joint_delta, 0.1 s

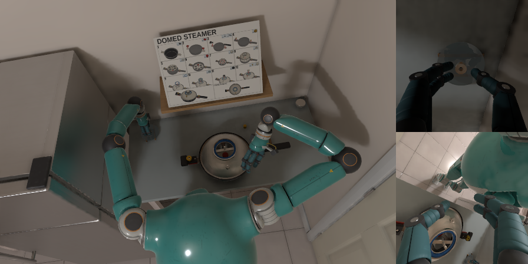R joints 80 98 -45 127 -33 94 110, 235 -233 1100, -45 36 -81, -46 69 56, 44, tips 0 -31 145, 12 30 146, -12 30 147. L joints 112 41 -126 47 -45 68 15, 637 254 898, -1 0 -100, 100 0 -1, 32, tips 0 26 146, 12 -24 147, -12 -24 147. Torso joints 459. Base. Camera -231 -94 2178, 53 5 -85, -11 -99 -12

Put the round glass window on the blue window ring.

R502503502501502501500501t500500501i500501500m500500500 L487507526511471494514501t500500500i500500500m500500500 T499
